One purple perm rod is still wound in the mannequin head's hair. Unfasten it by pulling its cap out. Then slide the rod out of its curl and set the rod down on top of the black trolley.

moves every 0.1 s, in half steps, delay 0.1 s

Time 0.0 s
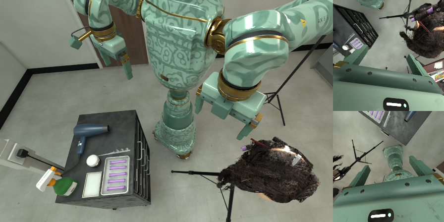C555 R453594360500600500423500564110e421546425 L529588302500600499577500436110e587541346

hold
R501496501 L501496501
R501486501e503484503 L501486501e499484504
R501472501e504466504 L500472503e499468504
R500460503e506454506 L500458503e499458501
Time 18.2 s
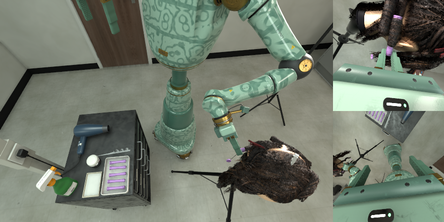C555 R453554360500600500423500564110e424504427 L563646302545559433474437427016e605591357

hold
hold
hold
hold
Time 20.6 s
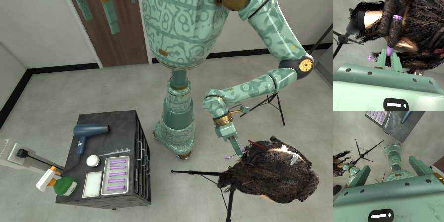C555 R453554360500600500423500564110e424504427 L563646302545559433474436427016e605591357

hold
hold
hold
hold
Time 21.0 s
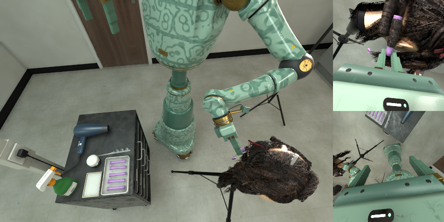C555 R453554360500600500423500564110e424504427 L563646302545559433474436427016e605591357

hold
hold
hold
hold
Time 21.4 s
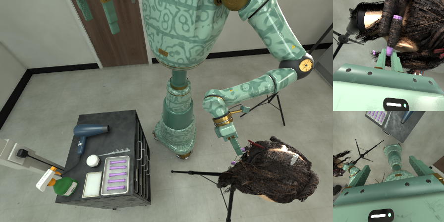C555 R453554360500600500423500564110e424504427 L563646302545559433474436427016e605591357

hold
hold
hold
hold
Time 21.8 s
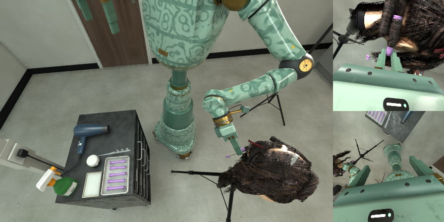C555 R453554360500600500423500564110e424504427 L563646302545559433474436427016e605591357

hold
hold
hold
hold
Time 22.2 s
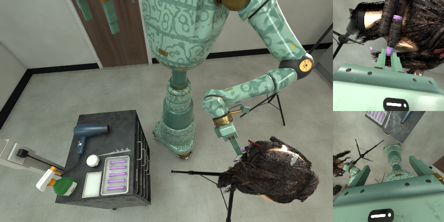C555 R453554360500600500423500564110e424504427 L563646302545559433474436427016e605591357

hold
hold
hold
hold
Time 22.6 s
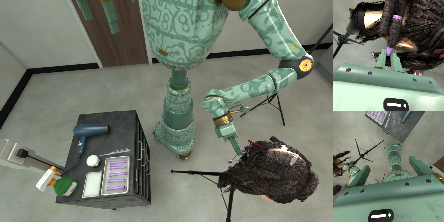C555 R453554360500600500423500564110e424504427 L563646302545559433474436427016e605591357

hold
hold
hold
hold
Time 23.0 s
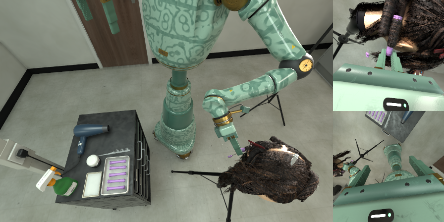C555 R453554360500600500423500564110e424504427 L563646302545559433474436427016e605591357

hold
hold
hold
hold
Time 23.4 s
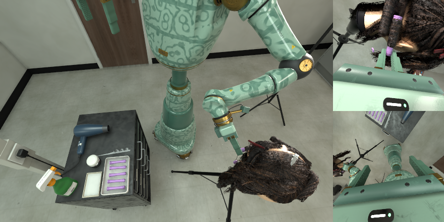C555 R453554360500600500423500564110e424504427 L563646302545559433474436427016e605591357

hold
hold
hold
hold
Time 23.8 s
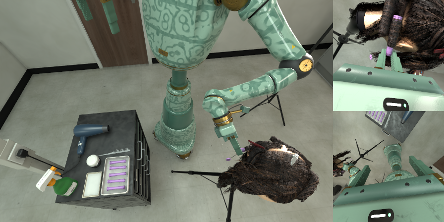C555 R453554360500600500423500564110e424504427 L563646302545559433474436427016e605591357

hold
hold
hold
hold
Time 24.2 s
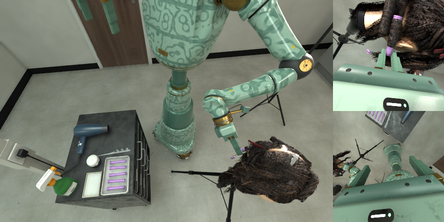C555 R453554360500600500423500564110e424504427 L563646302545559433474436427016e605591357

hold
hold
hold
hold
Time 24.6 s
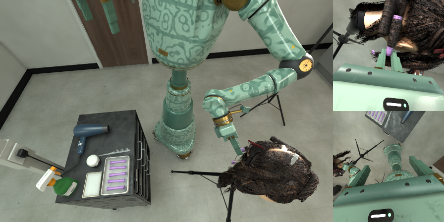C555 R453554360500600500423500564110e424504427 L563646302545559433474436427016e605591357

hold
hold
hold
hold
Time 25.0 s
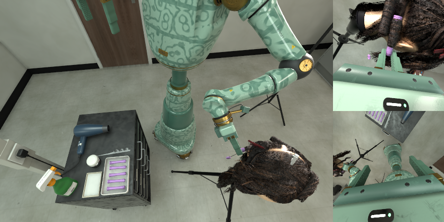C555 R453554360500600500423500564110e424504427 L563646302545559433474436427016e605591357

hold
hold
hold
hold
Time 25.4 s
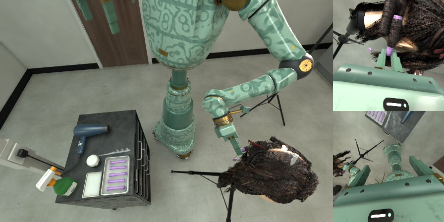C555 R453554360500600500423500564110e424504427 L563646302545559433474436427016e605591357

hold
hold
hold
hold
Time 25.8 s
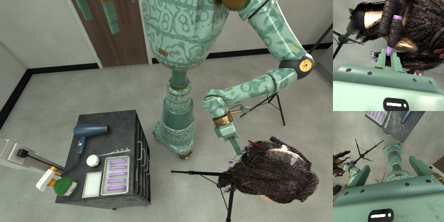C555 R453554360500600500423500564110e424504427 L563646302545559433474436427016e605591357

hold
hold
hold
hold
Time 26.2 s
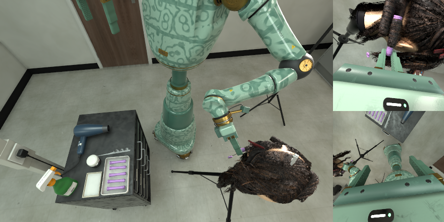C555 R453554360500600500423500564110e424504427 L563646302545559433474436427016e605591357

hold
hold
hold
hold
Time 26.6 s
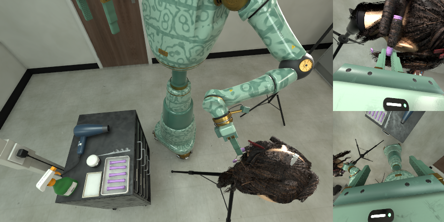C555 R453554360500600500423500564110e424504427 L563646302545559433474436427016e605591357

hold
hold
hold
hold
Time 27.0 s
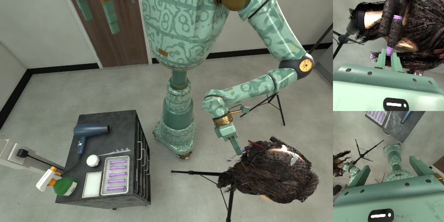C555 R453554360500600500423500564110e424504427 L563646302545559433474436427016e605591357

hold
hold
L492506500
L479512499
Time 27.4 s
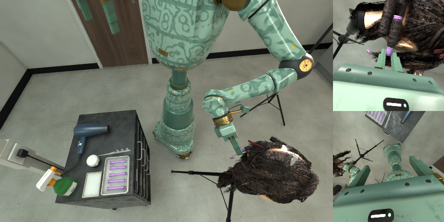C555 R453554360500600500423500564110e424504427 L563646302545559433474436427016e605591357

L469516498
R500502500500502500495 L465518497
R510516495500506494500 L460522495
R520534491501514490493 L456524494
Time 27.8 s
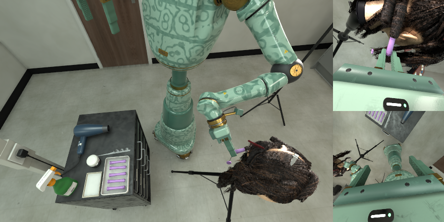C555 R453554360500600500424500565105e424504427 L557649301545559433474437427016e600597358

R529550486501520487500 L455526493
R536560482501526484492 L450528494
R539566479501528482500 L442524500497504500500
R539568479499528480492 L431516509494508497500
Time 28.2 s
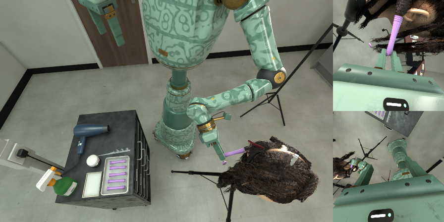C555 R458562358507600501431505573090e423511423 L549654300545559433474437427016e590604358

R539566479498526482500 L426498526487514493500
R539564479500526483493 L422480542481520488500e457530517
R541566481501528482500 L421470552477522486500e457528520
R541566481499528480492 L422468553476522485500
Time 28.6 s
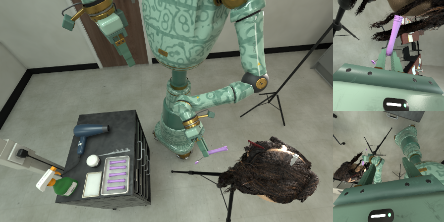C555 R466577353521598498449513585075e421523418 L534656303542553426467433433016e579611361

R539564479498528482500 L421468552476524485500
R538564478500528483492 L421468552476524485500
R538566478501528482500 L421468552477524486500
R538566478501526482493 L422468553477522486500
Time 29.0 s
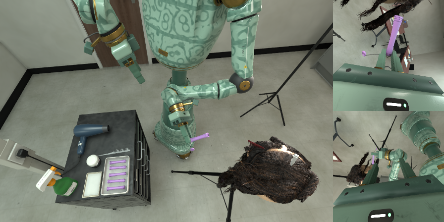C555 R476593348534594492472518594059e420536415 L515648316532532411448427455016e569617366

R539566476498526482500 L421468554477522486500e448510511
R538564478500528483492 L422468553477522486500
R538564478500528483500 L429470546478522488500
R538562478500526483496 L440476540483518489500
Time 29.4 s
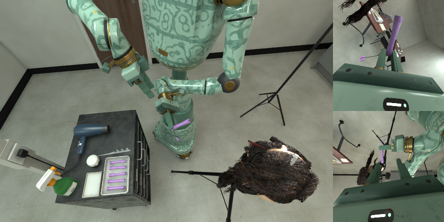C555 R483605344543589486491520598044e422549413 L501642326520516403436427474016e559619369

R529552481500522486500 L456482529487514493500
R521536487500516489500 L468488522491510495500
R511518494 L483494512
R504506498499504499500 L496498504499502499500
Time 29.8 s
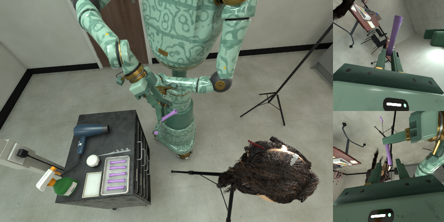C555 R490618339550584478512518598040e424560412 L488638334509503400429430492016e552620371

R500500500
hold
hold
hold
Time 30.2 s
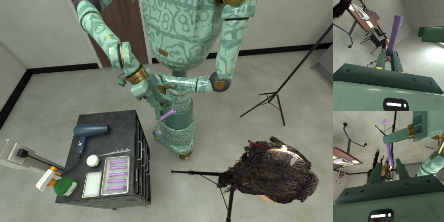C555 R491619339550583477514519597040e425561412 L488637334508502400428431493016e552620371

L500500500
hold
hold
R511516497500500500497
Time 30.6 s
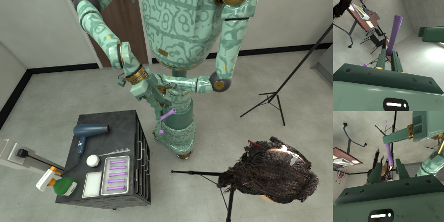C555 R491618339550583477514519597040e425561412 L488637334508502400428431493016e552620371

R522534494501500499494
R528540494503502500500
R527538495503502500500
R521532495
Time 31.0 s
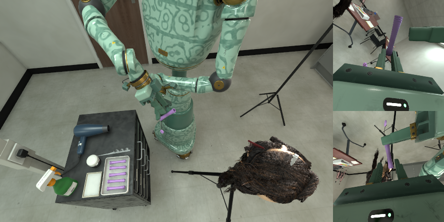C555 R494624338551583478514518597034e429564410 L488637334508502400428431493016e551620371

R516526498
R508512500
R503504500500502500497
R500498500500502500497
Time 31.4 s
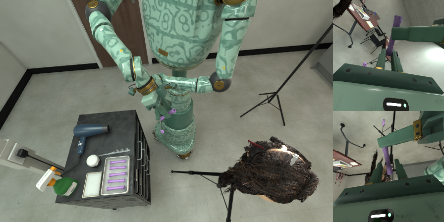C555 R498630337550583478515517597034e433568409 L488637334508502400428431493016e551620371

R500498500500500500488
hold
R501500501
hold
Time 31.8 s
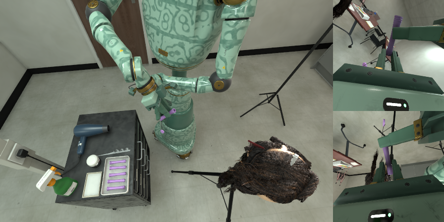C555 R498629337550583478515517597021e433567409 L488637334508502400428431493016e551620371

R501500501500500500487
hold
hold
hold
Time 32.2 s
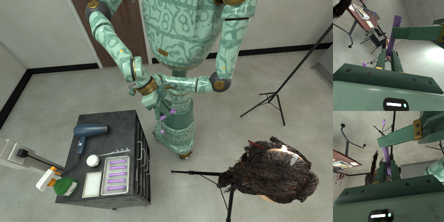C555 R498630337550583478515517597014e433568409 L488637334508502400428431493016e552620371

hold
hold
L500500500500500500529
hold
hold
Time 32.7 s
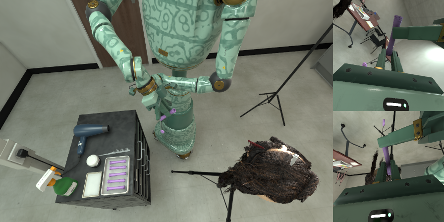C555 R498630337550583478515517597014e433568409 L488637334508502400428431493020e552620371

hold
R500498494 L500498508500500500506
R501498484 L498498523e501510525
R501500470 L497498538e500516541
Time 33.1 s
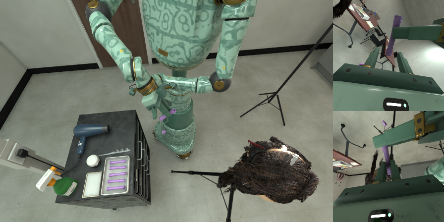C555 R498630336550583478515517597014e433568409 L488637335508502400428431493051e551620371

R500500459500500503500 L496498551e497518550
R482502472502498507500 L496498554e496516548
R455504507503498517500 L497498544e497512541
R429504540505496524500 L497498530e498506531
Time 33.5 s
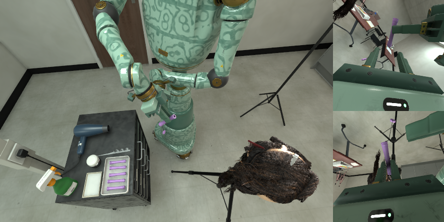C555 R497630330549585479514516598014e441567406 L487637344508502400428431493051e551623380

R415504563506494528500 L496500516e499502516
R411506573508494529500 Le499500504
R412508576508494529500
R412506576509494531500
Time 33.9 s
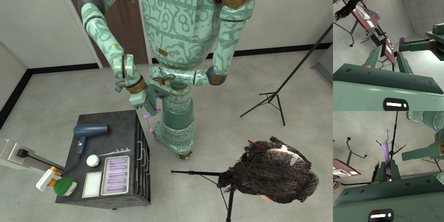C555 R480631341533593483508515599014e427560410 L486637348508502400428431493051e551624384

R412504576509494531500
R412504576508494532500
R412504576508494532500
R412502576509494531500
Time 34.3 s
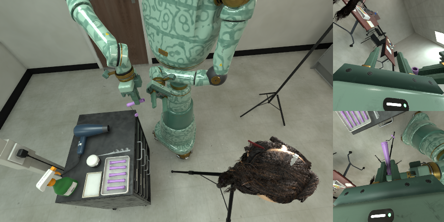C555 R462632356512599489501511599014e416550417 L486637348508502400428431493051e551624384

R413502575508494529500
R416502572508496529500
R424502566508496527500
R436502555506496522500 L501498501
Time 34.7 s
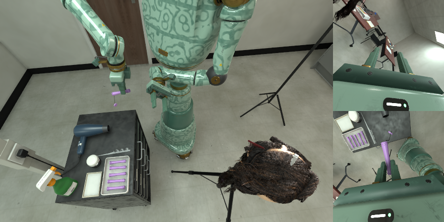C555 R444633372491599494495506600014e409541423 L486637348508502400428431493051e551624384

R447500544505496518500
R459500535505498515500
R470500526503498511500
R482500516502498507500
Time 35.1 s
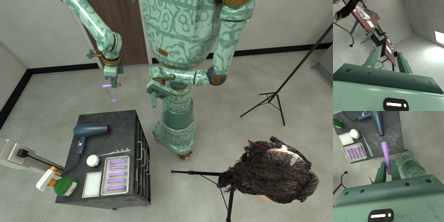C555 R433633381479598497492502600014e406537427 L487637348508502400428431493051e551624384

hold
hold
hold
hold
